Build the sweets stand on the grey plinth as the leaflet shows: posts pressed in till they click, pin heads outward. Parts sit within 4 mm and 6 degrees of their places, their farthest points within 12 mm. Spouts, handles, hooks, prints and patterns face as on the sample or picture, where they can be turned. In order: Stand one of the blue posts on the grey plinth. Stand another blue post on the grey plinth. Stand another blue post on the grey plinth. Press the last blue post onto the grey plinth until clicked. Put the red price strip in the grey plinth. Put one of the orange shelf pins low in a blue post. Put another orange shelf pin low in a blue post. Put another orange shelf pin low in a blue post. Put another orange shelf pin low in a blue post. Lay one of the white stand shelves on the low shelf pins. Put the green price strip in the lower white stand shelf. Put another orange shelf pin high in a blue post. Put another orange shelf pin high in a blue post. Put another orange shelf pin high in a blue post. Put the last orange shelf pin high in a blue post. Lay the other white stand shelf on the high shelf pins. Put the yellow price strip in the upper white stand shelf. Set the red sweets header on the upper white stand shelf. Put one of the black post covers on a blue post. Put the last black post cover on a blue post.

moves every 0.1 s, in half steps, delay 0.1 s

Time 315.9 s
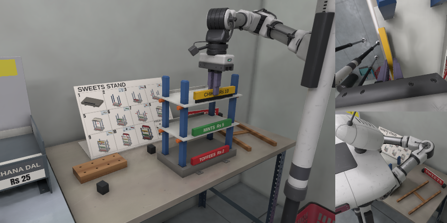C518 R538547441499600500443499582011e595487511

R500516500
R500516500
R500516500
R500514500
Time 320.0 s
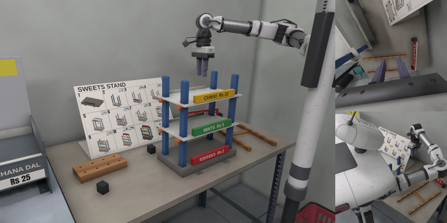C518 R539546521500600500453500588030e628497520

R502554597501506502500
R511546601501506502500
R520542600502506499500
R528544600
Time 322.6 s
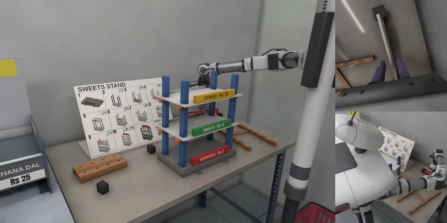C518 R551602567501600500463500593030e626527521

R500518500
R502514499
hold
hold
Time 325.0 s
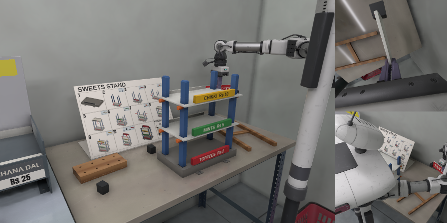C518 R574570572500600500467500594005e645512519

R590424518499506498500
R587420515499506498500
R582416512
R579412509500504500500
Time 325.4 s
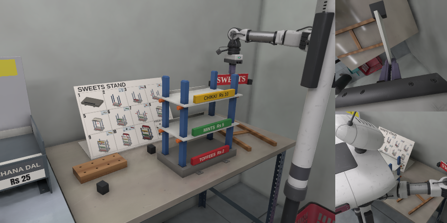C518 R592554575500600500470500595005e657504515

R579410507500506500500
R578410505500506500500
R580412503500504500500
R585418499500504500500
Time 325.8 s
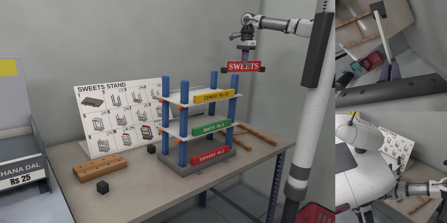C518 R608535576500600501473499596005e666495510

R589422498499504498500
R595430498499506498500
R601438499
R607452497500506500500
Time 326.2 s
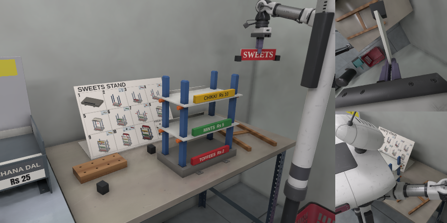C518 R627520575500600501477500597005e673488504

R609460497
R601472497500504500500
R586480497500504500500
R564488499
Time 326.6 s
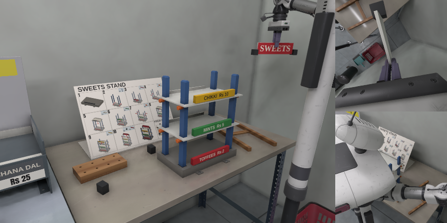C518 R648513574500600501479499598005e680484497

R543492498
R521496500
hold
hold
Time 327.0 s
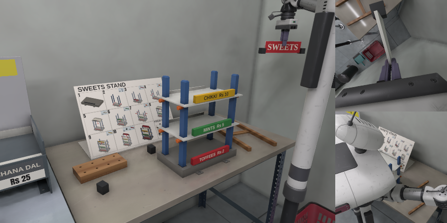C518 R656511574500600501480499598005e683484494

hold
R500500500
hold
B498502501
B496506504
B493511507
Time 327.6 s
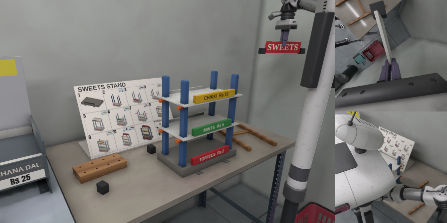C518 R655512574500600501480499598005e683484494

B490515509
B486519512
B483523514
B481527517
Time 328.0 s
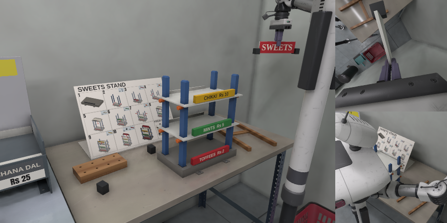C518 R644512569500600500477500597005e675484490

B479531519
B476534522
B474537523
B472539525
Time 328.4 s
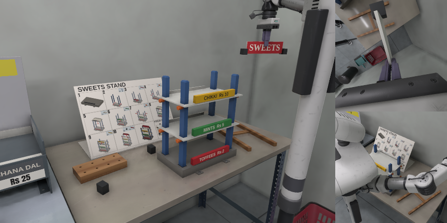C518 R622512557500600500472500596005e659484481

B470541526
B469543527
B468545528
B467546529
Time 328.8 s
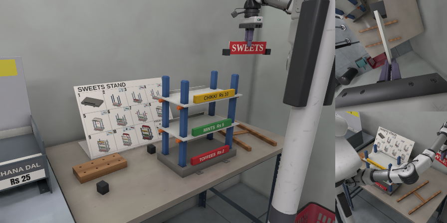C518 R594512540500600501465499594005e637484467

B466546530
B466546529
B467546529
B467546529
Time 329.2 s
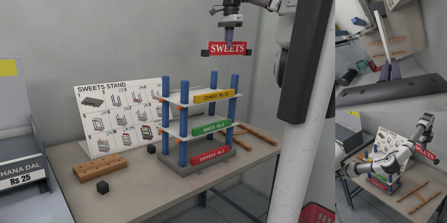C518 R565512519500600501457499590005e614484450

R500500500 B468545528
B469543527
B470541526
B472538525
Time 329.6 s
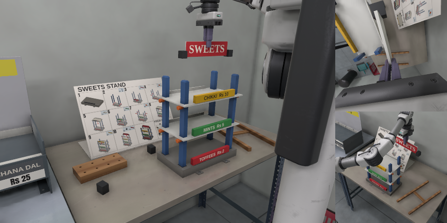C518 R539511496500600501450499587005e593484431

B474536523
B477533521
B479530519
B481526516
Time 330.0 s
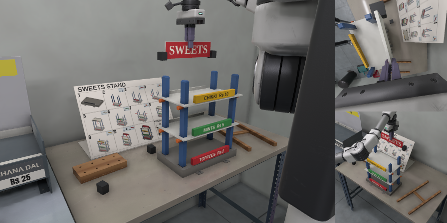C518 R519511477500600501445499583005e576484415

B484523514
B487519511
B490514509
B493510506
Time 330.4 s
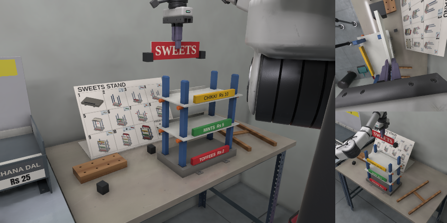C518 R508511464500600501442499581005e566484404

B497505504
hold
hold
hold
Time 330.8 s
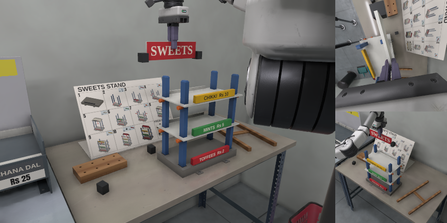C518 R505511461500600501441499581005e564484400

hold
hold
hold
hold
hold
